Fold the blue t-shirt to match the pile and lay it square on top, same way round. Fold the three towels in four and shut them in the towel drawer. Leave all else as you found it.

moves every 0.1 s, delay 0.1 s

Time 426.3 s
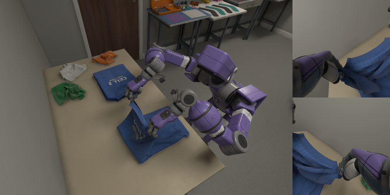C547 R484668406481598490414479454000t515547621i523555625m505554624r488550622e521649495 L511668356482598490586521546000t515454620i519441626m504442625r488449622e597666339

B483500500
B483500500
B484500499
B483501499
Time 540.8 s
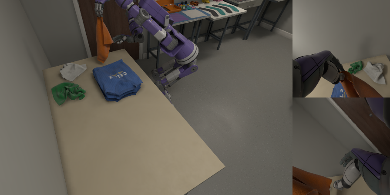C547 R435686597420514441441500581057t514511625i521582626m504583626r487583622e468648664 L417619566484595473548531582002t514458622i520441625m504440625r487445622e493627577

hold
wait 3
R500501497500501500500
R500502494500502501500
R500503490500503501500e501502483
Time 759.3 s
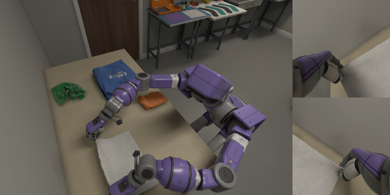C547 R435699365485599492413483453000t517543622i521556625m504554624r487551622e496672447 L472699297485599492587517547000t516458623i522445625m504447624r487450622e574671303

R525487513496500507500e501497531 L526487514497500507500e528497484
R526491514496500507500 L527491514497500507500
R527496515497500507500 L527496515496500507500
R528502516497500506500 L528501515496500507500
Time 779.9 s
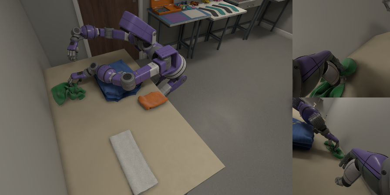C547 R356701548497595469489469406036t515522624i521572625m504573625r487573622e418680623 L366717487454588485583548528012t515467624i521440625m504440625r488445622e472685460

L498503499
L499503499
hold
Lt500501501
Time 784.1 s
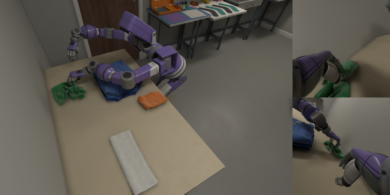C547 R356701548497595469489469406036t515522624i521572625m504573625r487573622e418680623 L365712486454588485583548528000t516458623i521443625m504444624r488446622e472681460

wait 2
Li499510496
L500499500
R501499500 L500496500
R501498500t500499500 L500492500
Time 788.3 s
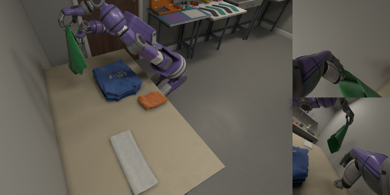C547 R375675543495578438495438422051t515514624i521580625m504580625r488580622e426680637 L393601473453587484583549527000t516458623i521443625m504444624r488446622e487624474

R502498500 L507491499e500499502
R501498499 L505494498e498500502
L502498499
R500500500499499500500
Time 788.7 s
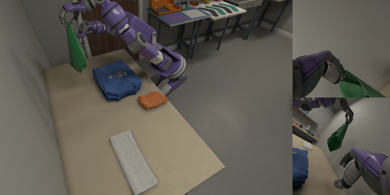C547 R376674543495577437495436423051t515514624i521580625m504580625r488580622e427680638 L397596472452587485582550527000t516458623i521443625m504444624r488446622e487623475

L500500500
R500500500
hold
hold
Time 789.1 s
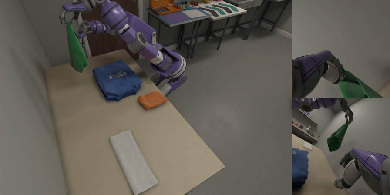C547 R376674543496577436495436424051t515514624i521580625m504580625r488580622e426680638 L397596472453587484582550527000t516458623i521443625m504444624r488446622e487623475

hold
hold
hold
hold
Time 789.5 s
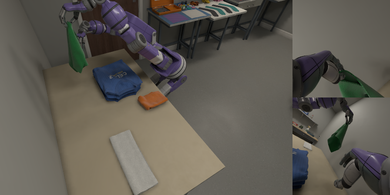C547 R376673543496577436495436424051t515514624i521580625m504580625r488580622e426680638 L397596472452587484582550527000t516458623i521443625m504444624r488446622e487623475

hold
hold
hold
hold
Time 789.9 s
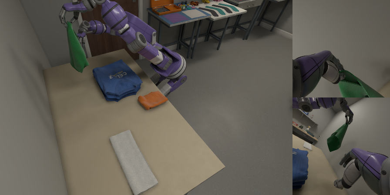C547 R376673543496577436495436424051t515514624i521580625m504580625r488580622e426680638 L397596472452587484582550527000t516458623i521443625m504444624r488446622e487623475

hold
hold
hold
hold
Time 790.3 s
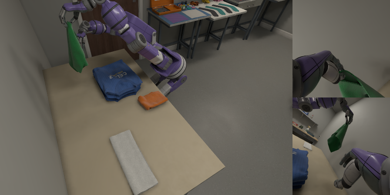C547 R376673543496577436495436424051t515514624i521580625m504580625r488580622e426680638 L397596472452587484582550527000t516458623i521443625m504444624r488446622e487623475

hold
hold
hold
hold
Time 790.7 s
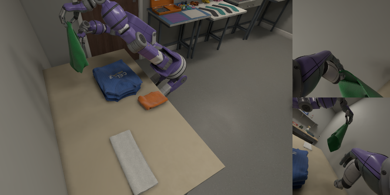C547 R376673543496577436495436424051t515514624i521580625m504580625r488580622e426680638 L397596472452587484582550527000t516458623i521443625m504444624r488446622e487623475

hold
hold
hold
hold
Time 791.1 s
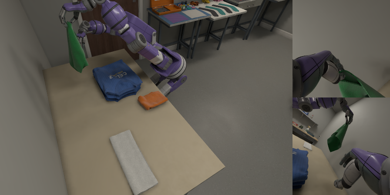C547 R376673543496577436495436424051t515514624i521580625m504580625r488580622e426680638 L397596472452587484582550527000t516458623i521443625m504444624r488446622e487623475

hold
hold
hold
hold
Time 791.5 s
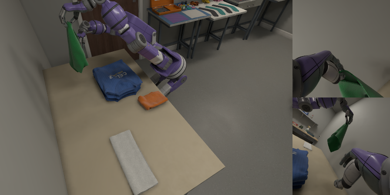C547 R376673543496577436495436424051t515514624i521580625m504580625r488580622e426680638 L397596472452587484582550527000t516458623i521443625m504444624r488446622e487623475

hold
hold
hold
hold
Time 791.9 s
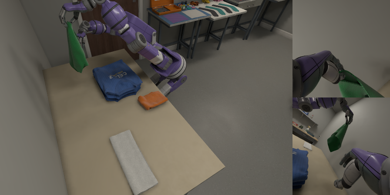C547 R376673543496577436495436424051t515514624i521580625m504580625r488580622e426680638 L397596472452587484582550527000t516458623i521443625m504444624r488446622e487623475

hold
hold
hold
hold
hold
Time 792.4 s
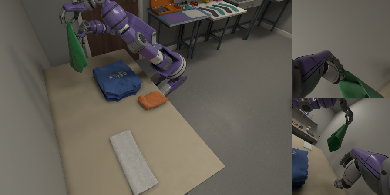C547 R376673543496577436495436424051t515514624i521580625m504580625r488580622e426680638 L397596472452587484582550527000t516458623i521443625m504444624r488446622e487623475

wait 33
B499502500
B497505500
B496508500
B495510500
B493512500
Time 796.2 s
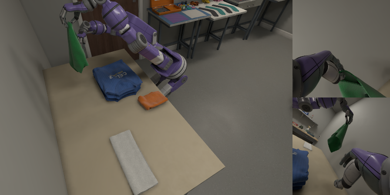C547 R378673542496577436495436424051t515514624i521580625m504580625r488580622e428680637 L398596471453587484582550527000t516458623i521443625m504444624r488446622e489623474

B492514500
B491516500
B490519500
B488521500
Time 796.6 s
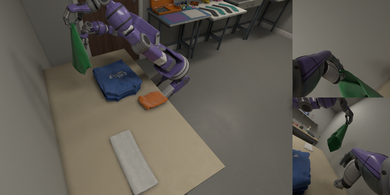C547 R383673538496577436495436424051t515514624i521580625m504580625r488580622e433680633 L404596468452587484582550527000t516458623i521443625m504444624r488446622e494623471

B487524500
B486525500
B485527499
B484529499
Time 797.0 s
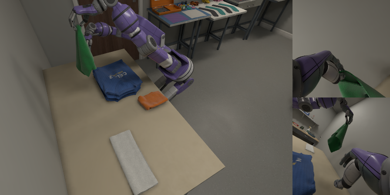C547 R392673532496577436495436424051t515514624i521580625m504580625r488580622e442680628 L413596462452587484582550527000t516458623i521443625m504444624r488446622e503623465

B483530500
B482533500
B481534500
B480535500
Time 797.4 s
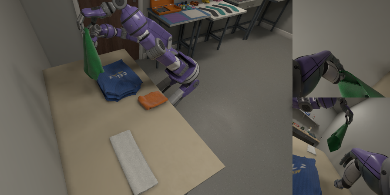C547 R404673525496577436495436424051t515514624i521580625m504580625r488580622e455680620 L425596455453587484582550527000t516458623i521443625m504444624r488446622e515623457

B479537500
B479538499
B478540499
B478540500
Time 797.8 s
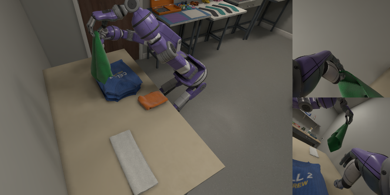C547 R419673516495577436495436424051t515514624i521580625m504580625r488580622e469680611 L439596446452587484582550527000t516458623i521443625m504444624r488446622e530623448

B477541500
B477542500
B477542500
B476542500
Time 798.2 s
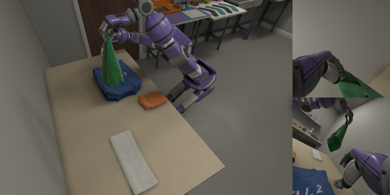C547 R433674507495577436495436424051t515514624i521580625m504580625r488580622e486680601 L453596437453587484582550527000t516458623i521443625m504444624r488446622e546623438

B476542499
B476544499
B477543500
B476543500
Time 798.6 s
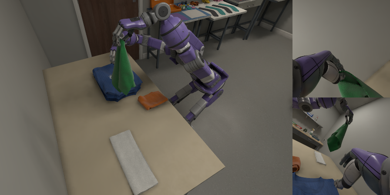C547 R452673495495576436495436424051t515514624i521580625m504580625r488580622e503680590 L472596425452587484582550527000t516458623i521443625m504444624r488446622e563623427

B476543500
B476542499
B477541500
B477541500
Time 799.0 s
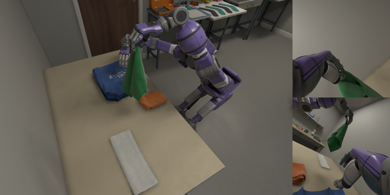C547 R467673486495577436495436424051t515514624i521580625m504580625r488580622e519680580 L487596416452587485582550527000t516458623i521443625m504444624r488446622e579623417

B478540500
B479539499
B479538499
B480536500
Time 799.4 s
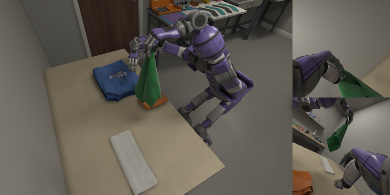C547 R485673475495577436495436424051t515514624i521580625m504580625r488580622e535680570 L505596404452587485582550527000t516458623i521443625m504444624r488446622e595623406

B480535500
B482533500
B483531500
B483530500
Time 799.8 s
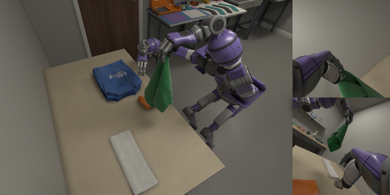C547 R499673466495577436495436424051t515514624i521580625m504580625r488580622e549680561 L519596396452587485582550527000t516458623i521443625m504444624r488446622e609623398

B484528500
B485527500
B487524500
B488522499
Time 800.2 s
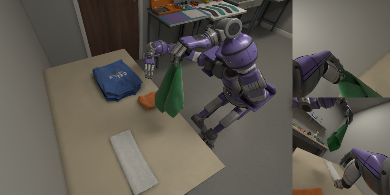C547 R510673459495577436495436424051t515514624i521580625m504580625r488580622e561680554 L530596388452587485582550527000t516458623i521443625m504444624r488446622e621623390

B489520499
B490518500
B492515500
B493513500
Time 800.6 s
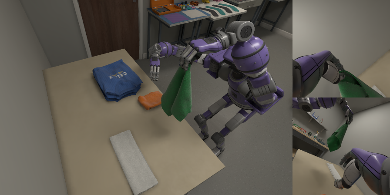C547 R518673454495577436495436424051t515514624i521580625m504580625r488580622e569680549 L538596383452587485582550527000t516458623i521443625m504444624r488446622e628623385

B494510500
B495508500
B497506500
hold
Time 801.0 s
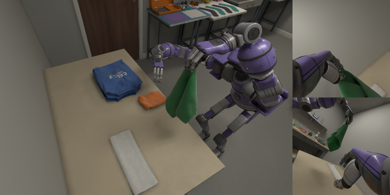C547 R522673451495577436495436424051t515514624i521580625m504580625r488580622e573680546 L543596381452587485582550527000t516458623i521443625m504444624r488446622e633623382

hold
hold
hold
hold
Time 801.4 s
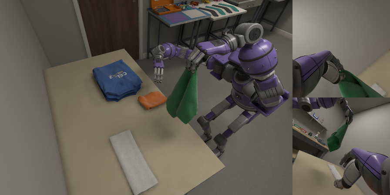C547 R523674450495577436495436424051t515514624i521580625m504580625r488580622e574680545 L543596380452587485582550527000t516458623i521443625m504444624r488446622e633623382

hold
hold
hold
hold
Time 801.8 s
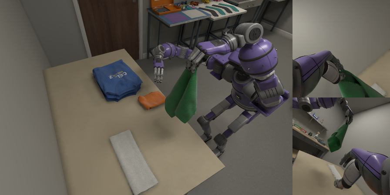C547 R523673450495577436495436424051t515514624i521580625m504580625r488580622e574680545 L543596380452587485582550527000t516458623i521443625m504444624r488446622e633623382

hold
hold
hold
hold
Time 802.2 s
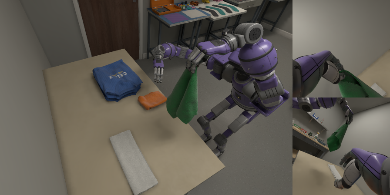C547 R523673450495577436495436424051t515514624i521580625m504580625r488580622e574680545 L543596380452587485582550527000t516458623i521443625m504444624r488446622e633623382

hold
hold
hold
R500500500499501499500
